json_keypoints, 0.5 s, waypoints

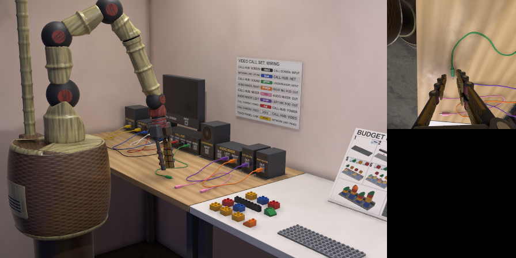R 401 -186 862, 4 -19 -98, 99 15 1, 28. Base. Camera -852 -1718 1451, 66 72 -21, 74 -68 0
{"arm": {"points": [395.9, -163.6, 979.8, 377.0, -189.9, 861.8, 424.4, -182.9, 862.4]}, "base": [0.0, 0.0, 0.000]}

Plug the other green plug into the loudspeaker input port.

{"arm": {"points": [399.5, -159.5, 938.3, 384.6, -185.2, 820.3, 424.0, -178.3, 820.6]}, "base": [0.0, -0.2, 0.000]}
